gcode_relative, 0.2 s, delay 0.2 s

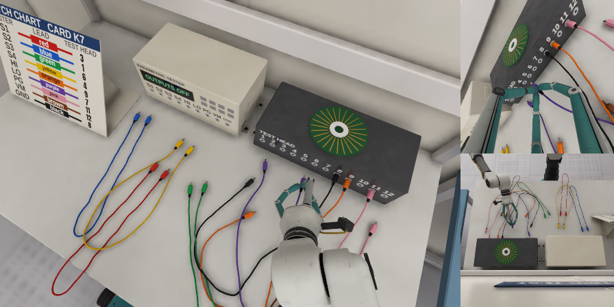R 662 -345 103, 76 10 -64, -64 -9 -77, 5, tips 0 -5 197, 11 3 199, -11 3 198. Base. Camera 386 -288 724, 40 21 -89, 47 -88 0

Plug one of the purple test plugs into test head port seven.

G91 G1 X4.7 Y-2.8 Z-18.3 A0.3 B0.1 C-0.5 S0.0
